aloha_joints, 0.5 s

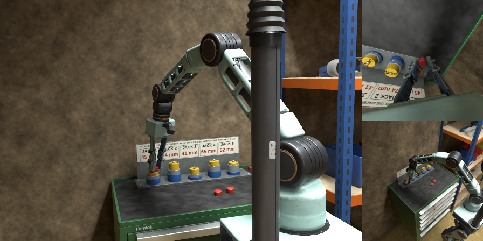R joints -25 36 -6 81 8 52 -17, 604 236 105, 17 12 -98, -54 84 1, 26. Torso joints 421. Base. Camera -647 432 440, 96 -23 -13, -24 -97 -3
[-0.435, 0.625, -0.101, 1.422, 0.139, 0.901, -0.288, 0.19, 0.421, 0.000, 0.000, 0.000]

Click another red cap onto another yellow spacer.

[-0.328, 0.708, -0.169, 1.186, 0.159, 1.055, -0.194, 0.11, 0.421, 0.000, 0.000, 0.000]
